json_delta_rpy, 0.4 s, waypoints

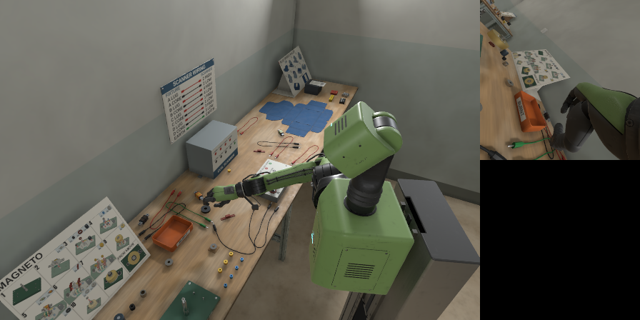R 492 -379 134, 63 -11 -77, 73 42 54, 12, tips 18 28 106, 18 67 108, 6 43 74, -10 40 66. Base. Camera 249 500 1059, 10 -79 -61, -99 -12 -1

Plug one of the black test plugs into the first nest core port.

{"arm": {"position": {"x": 4.2, "y": -11.1, "z": -18.0}, "rotation": {"roll": -15.2, "pitch": 2.2, "yaw": -8.8}, "thumb": {"thumb_x": -0.1, "thumb_y": 0.2, "thumb_z": 0.0}, "index": {"index_x": 0.0, "index_y": -0.2, "index_z": 0.0}, "middle": {"middle_x": 0.0, "middle_y": 0.0, "middle_z": 0.1}, "ring": {"ring_x": 0.0, "ring_y": -0.2, "ring_z": -0.2}}}
